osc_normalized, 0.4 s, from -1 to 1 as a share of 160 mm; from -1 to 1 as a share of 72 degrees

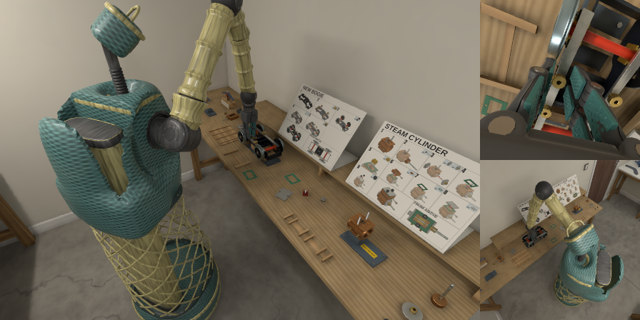R 567 -288 116, 0 -2 -100, 86 -51 1, 24. Base. Camera -593 -818 883, 71 37 -60, 44 -90 -4

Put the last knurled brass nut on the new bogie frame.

[-0.003, -0.005, 0.007, 0.000, 0.000, 0.000, 0.58, 0.000, 0.000, 0.000]
